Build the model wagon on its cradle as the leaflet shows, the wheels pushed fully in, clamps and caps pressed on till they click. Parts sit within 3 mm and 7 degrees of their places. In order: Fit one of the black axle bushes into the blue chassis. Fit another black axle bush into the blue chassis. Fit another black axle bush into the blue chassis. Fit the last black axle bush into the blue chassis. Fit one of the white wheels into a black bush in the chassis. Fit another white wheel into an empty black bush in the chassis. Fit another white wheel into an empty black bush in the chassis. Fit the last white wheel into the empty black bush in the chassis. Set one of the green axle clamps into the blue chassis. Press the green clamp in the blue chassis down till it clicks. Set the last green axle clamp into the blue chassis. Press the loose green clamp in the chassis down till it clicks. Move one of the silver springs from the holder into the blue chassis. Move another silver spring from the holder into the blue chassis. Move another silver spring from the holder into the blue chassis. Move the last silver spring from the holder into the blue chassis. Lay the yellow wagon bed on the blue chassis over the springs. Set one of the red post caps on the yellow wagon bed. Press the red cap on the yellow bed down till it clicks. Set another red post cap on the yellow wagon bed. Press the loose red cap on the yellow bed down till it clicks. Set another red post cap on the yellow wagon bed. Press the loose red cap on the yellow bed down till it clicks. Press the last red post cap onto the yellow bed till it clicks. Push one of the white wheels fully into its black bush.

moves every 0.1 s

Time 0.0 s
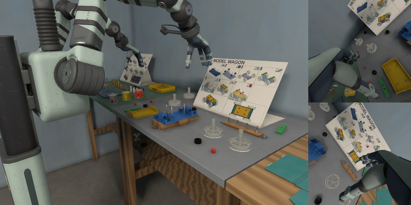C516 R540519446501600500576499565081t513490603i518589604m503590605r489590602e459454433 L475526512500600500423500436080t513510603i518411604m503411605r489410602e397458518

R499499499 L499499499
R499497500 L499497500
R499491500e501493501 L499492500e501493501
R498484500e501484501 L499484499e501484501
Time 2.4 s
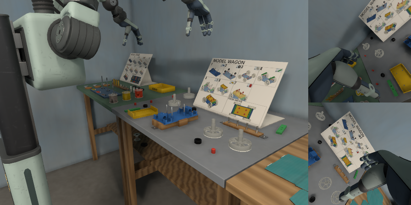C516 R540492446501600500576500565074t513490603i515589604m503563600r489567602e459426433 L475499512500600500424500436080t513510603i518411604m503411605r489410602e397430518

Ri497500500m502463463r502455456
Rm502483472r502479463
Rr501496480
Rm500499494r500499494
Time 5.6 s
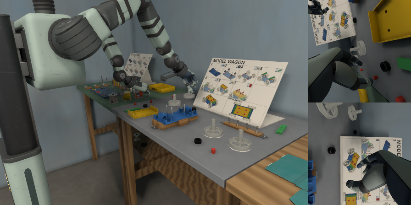C516 R549560505548586484541494591024t513514604i513564605m505537562r491534556e487460456 L483575542511575566401502514023t513486604i513436605m505463562r492466556e429472534

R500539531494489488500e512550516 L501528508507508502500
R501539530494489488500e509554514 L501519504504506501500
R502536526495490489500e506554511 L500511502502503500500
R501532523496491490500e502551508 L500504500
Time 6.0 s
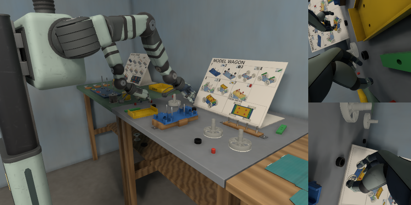C516 R550576518564575485526498597024t513514604i513564605m505537562r491534556e491482462 L484583544515571569402500521023t513486604i513436605m505463562r492466556e433479532

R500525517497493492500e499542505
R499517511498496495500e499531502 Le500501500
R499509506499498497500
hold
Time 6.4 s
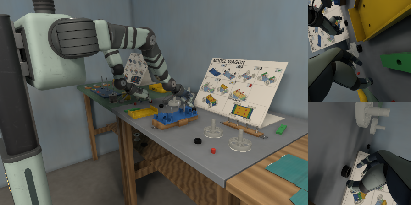C516 R551583523570570486521499598024t513514604i513564605m505537562r491534556e490494463 L484583544515571569402500521023t513486604i513436605m505463562r492466556e433479532

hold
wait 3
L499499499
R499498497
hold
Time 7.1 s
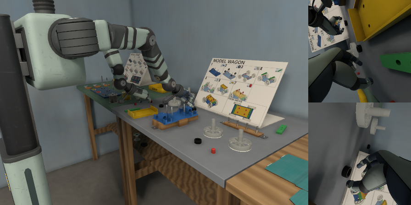C516 R551583522570570486521499598024t513514604i513564605m505537562r491534556e490494463 L484583544515571569402500521023t513486604i513436605m505463562r492466556e433479532

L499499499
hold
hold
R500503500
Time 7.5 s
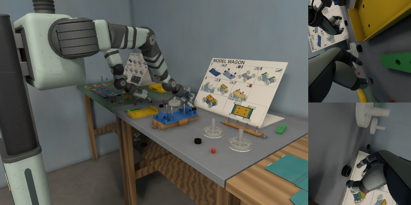C516 R551583522570570486521499598024t513514604i513564605m505537562r491534556e490494463 L484583544515571569402500521023t513486604i513436605m505463562r492466556e433479532

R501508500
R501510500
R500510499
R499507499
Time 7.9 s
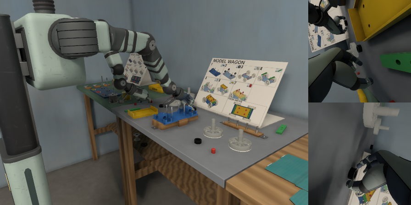C516 R551587523570570486521499598024t513514604i513564605m505537562r491534556e490499463 L484583544515571569402500521023t513486604i513436605m505463562r492466556e433479532

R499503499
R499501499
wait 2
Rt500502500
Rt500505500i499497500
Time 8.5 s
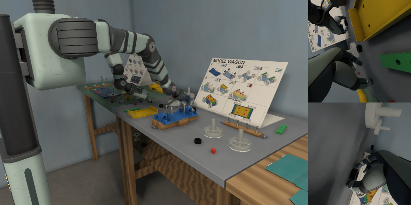C516 R551588523570570486521499598024t512515604i513564605m505537562r491534556e490501463 L484583544515571569402500521023t513486604i513436605m505463562r492466556e433479532

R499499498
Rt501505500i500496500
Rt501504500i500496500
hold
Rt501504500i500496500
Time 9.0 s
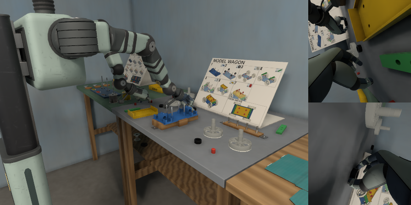C516 R551588523570570486521499598015t512520604i513559605m505537562r491534556e490500463 L484583544515571569402500521023t513486604i513436605m505463562r492466556e433479532

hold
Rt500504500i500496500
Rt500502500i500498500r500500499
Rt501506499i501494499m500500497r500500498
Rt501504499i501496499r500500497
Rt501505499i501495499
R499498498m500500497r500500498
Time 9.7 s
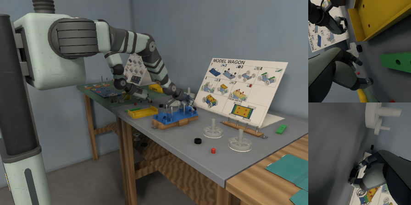C516 R551588523570570486521499598013t512522605i513557605m505537560r491534553e490500463 L484583544515571569402500521023t513486604i513436605m505463562r492466556e433479532

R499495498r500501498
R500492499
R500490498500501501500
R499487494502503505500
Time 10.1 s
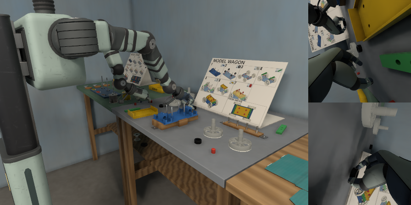C516 R551585522569571486521499598013t513522605i513557605m505537557r491535551e490497463 L484583544515571569402500521023t513486604i513436605m505463562r492466556e433479532

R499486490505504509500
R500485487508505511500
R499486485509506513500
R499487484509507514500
